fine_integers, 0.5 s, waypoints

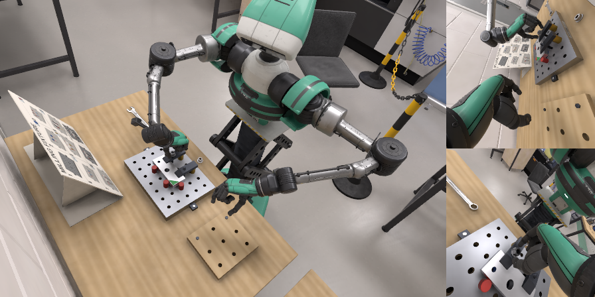R 427 -30 93, -1 2 -100, -96 -28 0, 15, tips 15 25 124, 15 68 126, 6 43 74, -10 40 66, -22 39 60. L 452 279 150, 57 2 -82, -35 91 -22, 32, tips 15 -14 124, 15 -79 125, 6 -44 74, -10 -40 66, -21 -39 60. Base. Camera 850 564 970, -51 -43 -75, -75 64 14
42718,-2959,9272,-24988,18832,316,1528,1455,2519,12429,1475,6804,12558,644,4290,7384,-1007,4017,6626,-2152,3885,5962,45192,27873,15020,-5496,24800,-1451,3249,1458,-1387,12432,1502,-7894,12497,640,-4378,7425,-982,-3991,6608,-2102,-3874,5999,0,0,0

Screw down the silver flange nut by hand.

42815,-3091,9253,-25236,18625,50,1393,1463,2722,12430,1466,6531,12554,645,4353,7349,-1013,4051,6559,-2128,3880,5969,45196,27786,14991,-5470,24817,-1430,3210,1466,-1470,12431,1507,-7943,12492,641,-4380,7436,-987,-4004,6591,-2073,-3865,5993,-17,4,0
